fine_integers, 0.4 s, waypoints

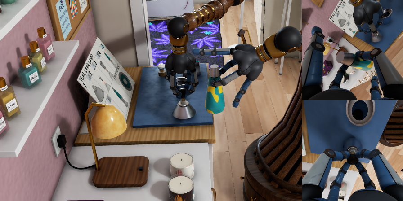R 636 117 130, 0 0 -100, -72 70 0, 32, tips 0 -26 178, 26 1 178, 0 26 178, -26 1 178. L 551 336 287, 73 -38 -57, -46 -89 0, 37, tips 0 26 178, 123 0 175, 0 -30 178, -123 0 175. Base. Camera 887 1554 993, -7 -85 -53, -98 14 -10
63644,11733,12979,12243,-28902,26,3233,0,-2596,17806,2637,55,17801,14,2597,17791,-2559,59,17797,55108,33637,28749,25289,-6138,13318,3660,0,2636,17799,12313,2,17467,25,-2985,17808,-12313,0,17467,0,0,0

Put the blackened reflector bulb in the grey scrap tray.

63613,11691,12342,22878,-21476,-43,1764,0,-1132,17056,537,-245,16701,14,497,16691,-494,-13,16736,55116,33676,28865,25336,-6116,13190,2198,0,417,16487,12887,2,17018,247,512,15709,-12890,0,17016,3,0,4
